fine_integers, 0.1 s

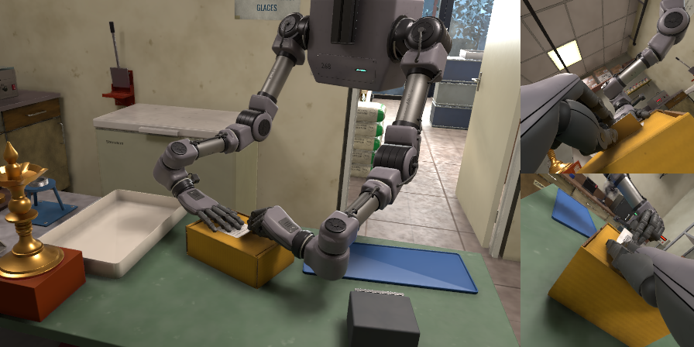R 524 -91 32, -2 30 -95, -10 95 30, 35, tips 55 104 74, 31 148 91, 5 160 93, -21 150 91, -45 124 83. L 517 62 109, 9 -86 -50, -2 50 -87, 0, tips 15 -39 123, 21 -52 125, 5 -51 125, -12 -43 56, -28 -40 51. Base. Camera 1206 712 607, -69 -64 -35, -69 73 3
52351,-9101,3170,1606,-30994,-4772,3515,5541,10373,7408,3092,14792,9061,500,15984,9323,-2071,14983,9076,-4476,12410,8281,51673,6217,10904,-975,26605,-15376,0,1507,-3909,12344,2081,-5171,12542,500,-5136,12483,-1175,-4255,5573,-2771,-3999,5086,0,0,0

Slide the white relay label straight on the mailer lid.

52112,-9450,2335,1418,-30984,-4061,1968,5542,10370,7410,2992,14136,9920,500,15126,10389,-1961,14388,9875,-4422,12194,8541,51624,6288,11099,-985,26614,-15379,0,1519,-3869,12300,2076,-5212,12508,500,-5207,12446,-1164,-4259,5565,-2740,-3966,5119,17,7,-1
